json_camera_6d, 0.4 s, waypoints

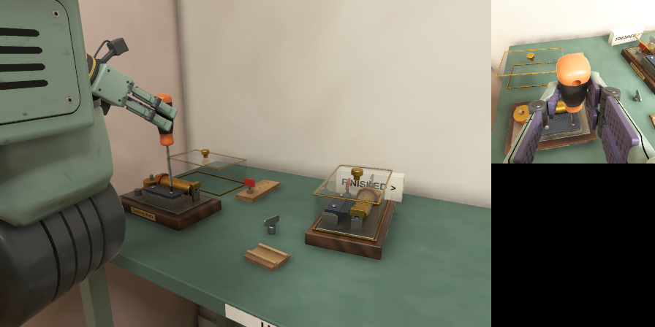R -168 -93 699, 62 34 71, 70 18 -69, 32. Base. Camera 1143, -3 -96 -28
{"arm": {"position": [-0.168, -0.093, 0.699], "rotation": [0.366, -0.922, 0.125, 0.698, 0.183, -0.692], "gripper": 0.032}, "base": [0.000, 0.000, 0.000]}

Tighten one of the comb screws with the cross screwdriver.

{"arm": {"position": [-0.170, -0.092, 0.703], "rotation": [0.470, -0.882, -0.007, 0.442, 0.242, -0.864], "gripper": 0.000}, "base": [0.000, 0.000, 0.000]}
